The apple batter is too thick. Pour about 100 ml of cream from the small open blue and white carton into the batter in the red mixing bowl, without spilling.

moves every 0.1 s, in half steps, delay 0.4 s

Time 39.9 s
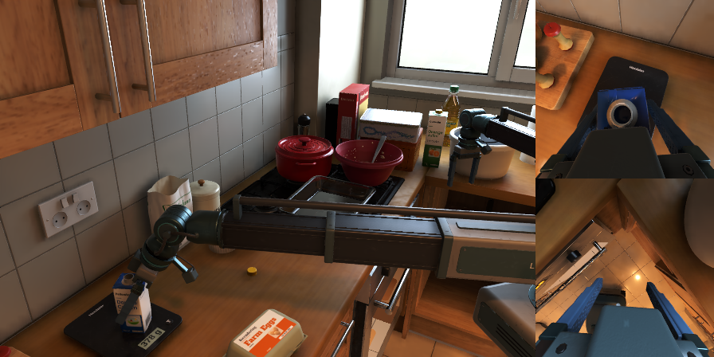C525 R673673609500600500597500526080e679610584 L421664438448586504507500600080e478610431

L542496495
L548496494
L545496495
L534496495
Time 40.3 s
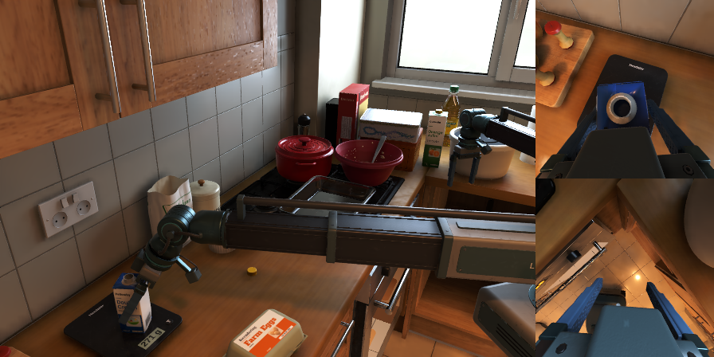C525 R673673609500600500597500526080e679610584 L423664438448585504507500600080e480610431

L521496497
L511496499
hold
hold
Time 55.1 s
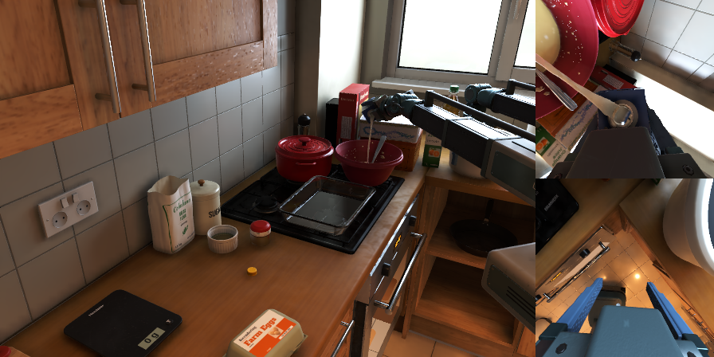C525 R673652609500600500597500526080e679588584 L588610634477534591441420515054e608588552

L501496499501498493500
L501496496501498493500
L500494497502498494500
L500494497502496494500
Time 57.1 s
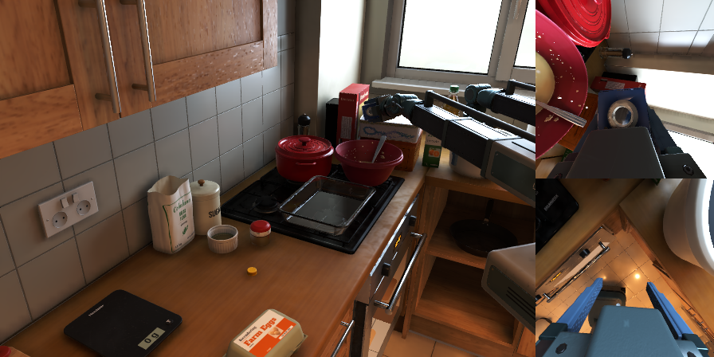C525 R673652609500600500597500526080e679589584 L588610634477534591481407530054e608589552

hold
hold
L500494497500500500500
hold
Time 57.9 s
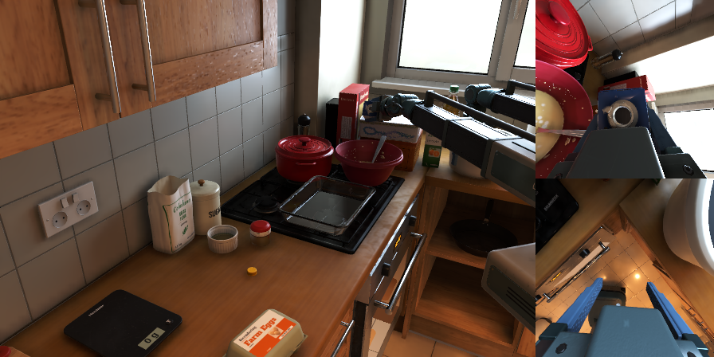C525 R673652609500600500597500526080e679589584 L589610634477534591514409538054e608589552

L477494472497498513500
L467496462494498519500
L458494454493498523500
L449494443492496527500
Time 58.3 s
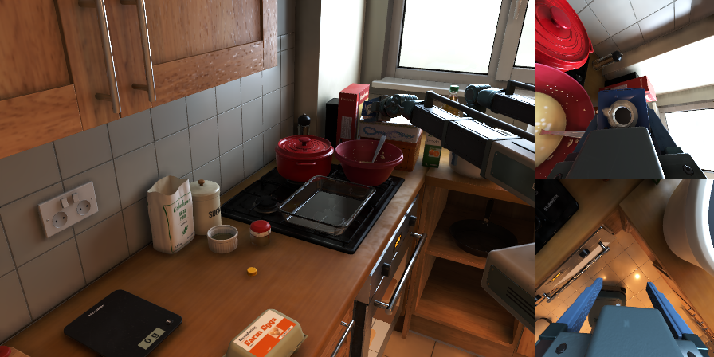C525 R673652609500600500597500526080e679589584 L587610633476534591517409538054e608589551

L442496435489494530500
L438498429486494531500
L436502427482494529500
L436510427478494528500
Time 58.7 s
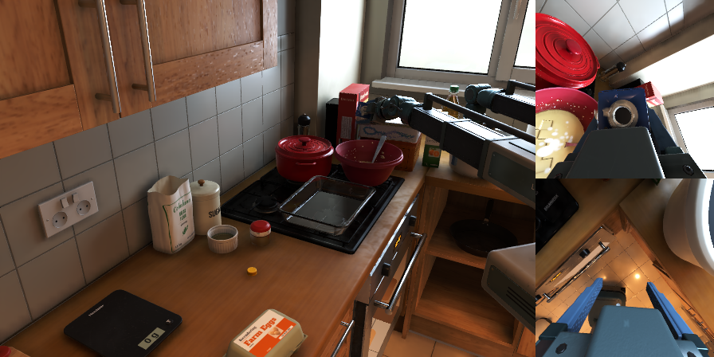C525 R673652609500600500597500526080e679589584 L579610624469534589530415543054e605589545

L438518429474496523500
L439526430471496517500
L439534427468496515500
L439538427467496510500
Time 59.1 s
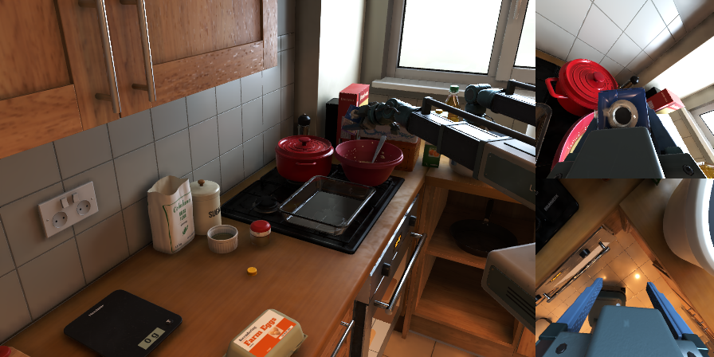C525 R673652609500600500597500526080e679589584 L565612609457536583546430554054e600589534

L443540428465498506500
L442542427465498503500
L442542427465498501500
L442544424464500498500
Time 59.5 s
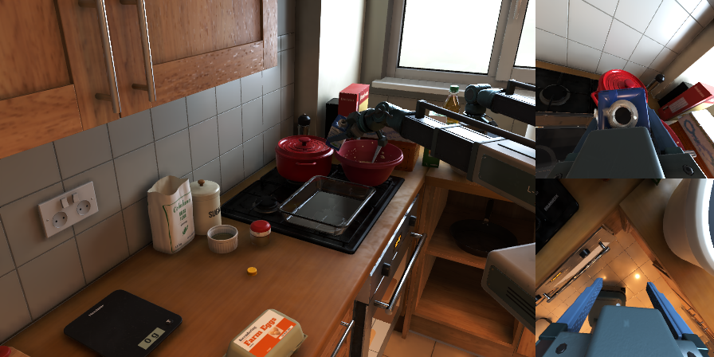C525 R673652609500600500597500526080e679589584 L551619594450547572553451569054e593589526

L440542423464500495500
L439538421467500492500
L439536419468500491500
L436530416471500490500
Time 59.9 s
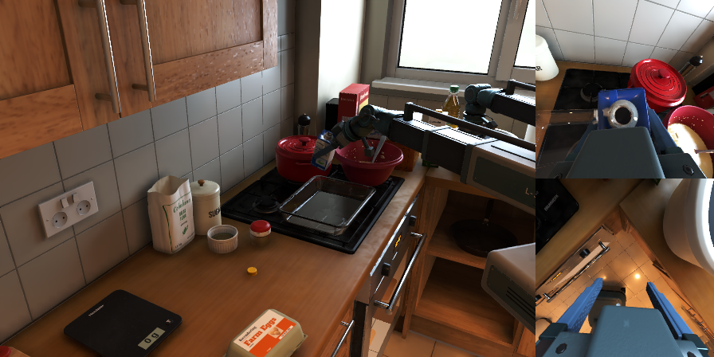C525 R673652609500600500597500526080e679589584 L538629578448564557553472580054e583589520

L436524416475498492500
L434516417480494493500
L433510416486492495500
L431502418491488498500
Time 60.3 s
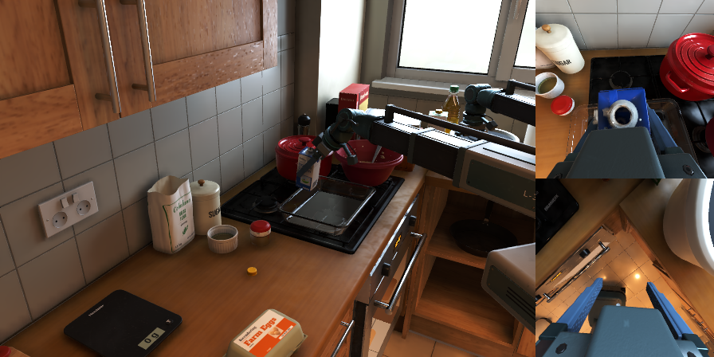C525 R673652609500600500597500526080e679589584 L524638561452579539553490585054e570589516

L431498418496482499500
L431496418499480499500
L431494418500480500500
L433494419500478500500
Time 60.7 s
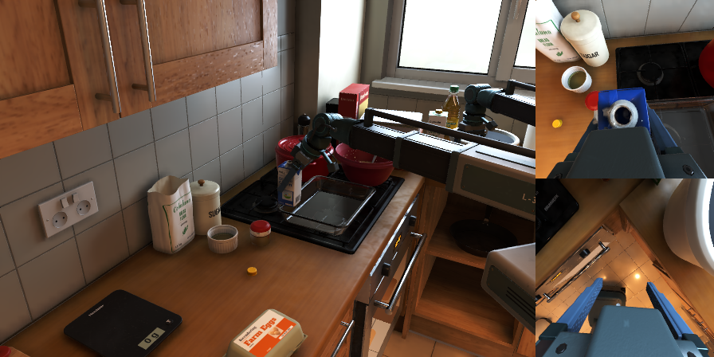C525 R673652609500600500597500526080e679589584 L509642543455585526548499588054e555589508

L431494418499478501500
L432494420499480501500
L434494420500480500500
L440496426500480500500
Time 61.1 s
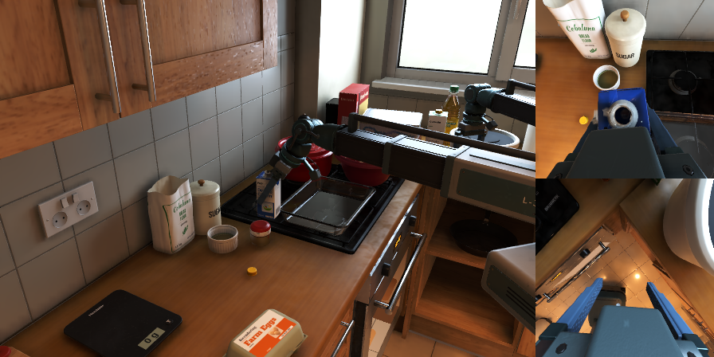C525 R673651609500600500597500526080e679589584 L493643525452586518535500594054e543589497

L447496434500482500500
L454494443500484500500
L462494453500488500500
L469494462500490500500
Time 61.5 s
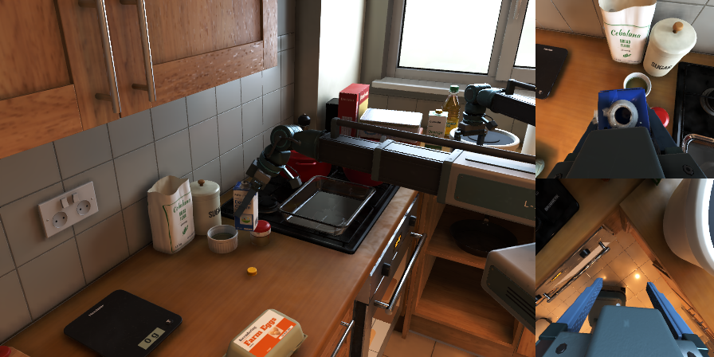C525 R673651609500600500597500526080e679589584 L478643507449586510519500598054e531589487

L477494469500492500500
L486494480
L494494489499498501500
L498494493
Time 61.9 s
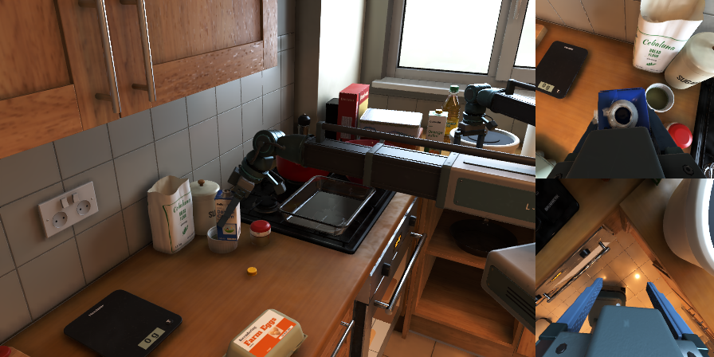C525 R673651609500600500597500526080e679589584 L468643496449586505509500600054e522589480

hold
hold
hold
hold
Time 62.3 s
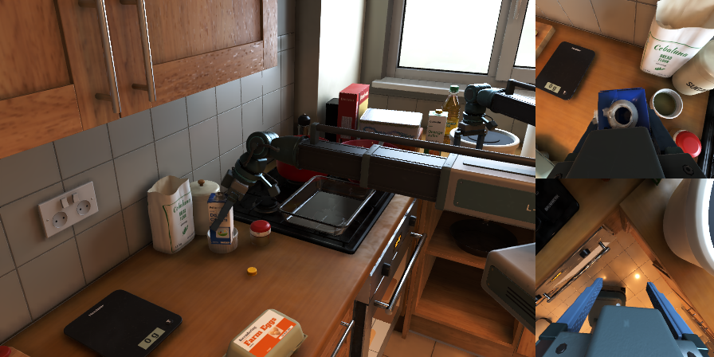C525 R673651609500600500597500526080e679589584 L464642492448585503506500600054e518589477

hold
L506496500
hold
L503496500
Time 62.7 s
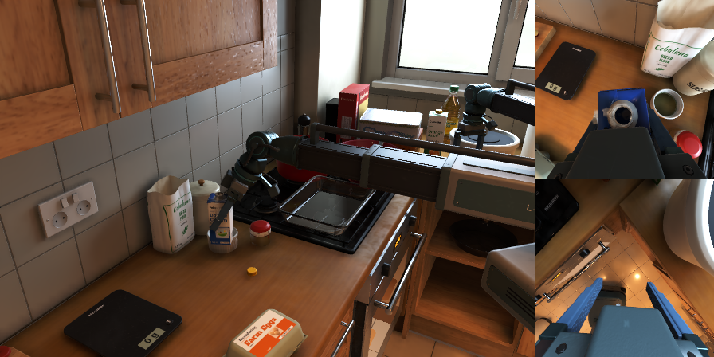C525 R673651609500600500597500526080e679589584 L464642492448585503505500600054e518589477

hold
hold
hold
R501506499e500508500 L503504497e500508500
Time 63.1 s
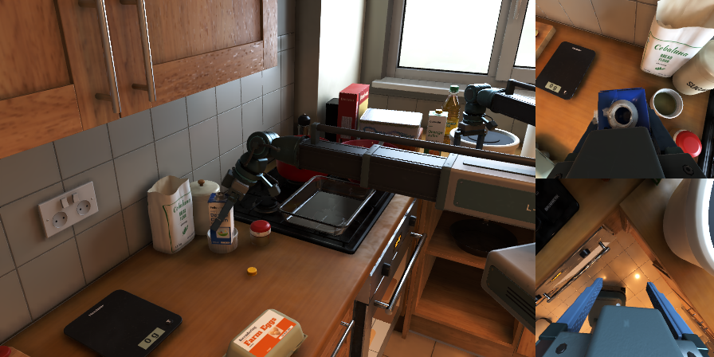C525 R673651609500600500597500526080e679589584 L465642492448585503506500600054e519589477

R501520499e500522500 L503518497e500522500
R501534499e500536500 L501534499e499536501
R501546499e500542500 L503544500e495542503
R503556497e500544500 L503554500e490544502
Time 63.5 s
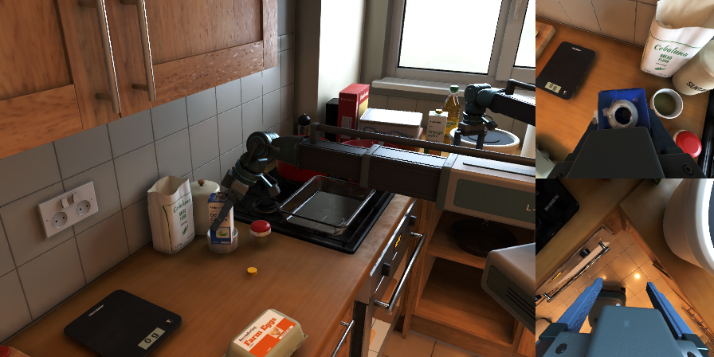C525 R673652609500600500597500526080e679589584 L464643492448585503506500600054e518589477

R504552498e500544500 L501550499e492544500
R503552500e501544501 L503548497e497544500
R501552499e499542501 L503546497e499542501
R501554499e500542500 L503548497e497542500
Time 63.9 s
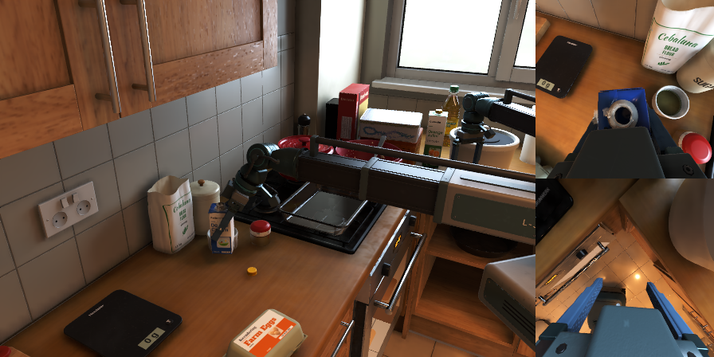C525 R673660609500600500597500526080e679596584 L465651492449586503506500600054e518596477

R501552499e500542500 L501546499e499542501
R501544499e500544500 L503538500e504544501
R503530497e500532500 L503524500e507532501
hold
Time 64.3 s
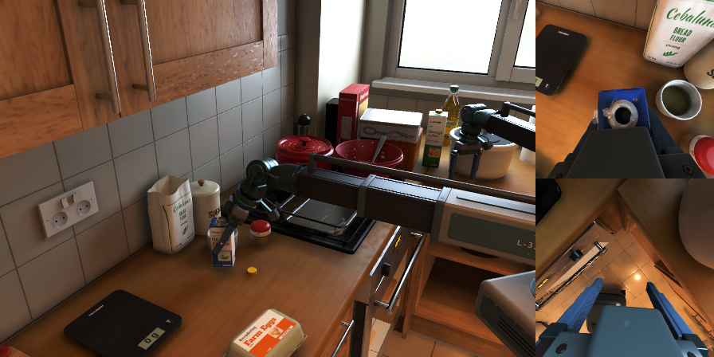C525 R673670609500600500597500526080e679606584 L464661492450586503506500600054e518606477

R503496500
hold
hold
hold
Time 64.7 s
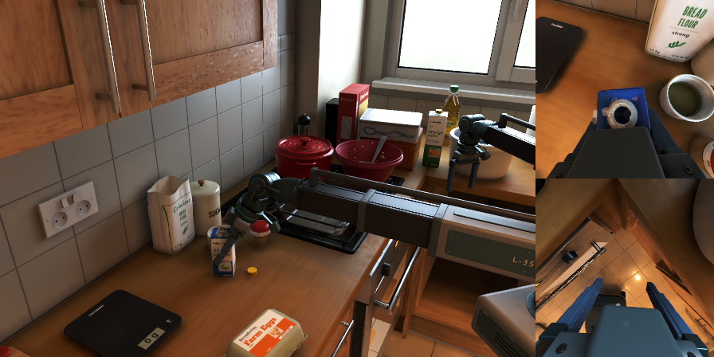C525 R673678609500600500597500526080e679615584 L464669492447585503506500600054e518615477

L501498499501500499526
hold
hold
hold
